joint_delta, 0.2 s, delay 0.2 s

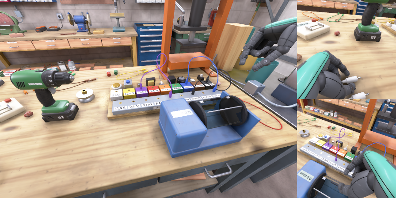R joints 137 87 -101 105 121 -77 17, 432 -303 283, -14 46 -88, 96 29 0, 11, tips 15 28 124, 15 65 126, 6 44 74, -10 41 66, -22 39 60. L joints -23 27 63 108 94 -84 -5, 298 483 13, 20 -67 -72, -97 -24 -5, 10, tips 18 -29 125, 16 -65 125, 6 -43 74, -10 -40 66, -22 -39 60. Torso joints 246. Base. Head -4 33. Camera 142 -6 409, 77 -5 -64, -6 -100 1

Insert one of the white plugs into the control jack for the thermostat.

R500498500499500501500501t500500500i500500500m500500500r500500499l501500500 L501498495498497503496493t497495500i500504500m500500500r500500500l500500500 B500500500
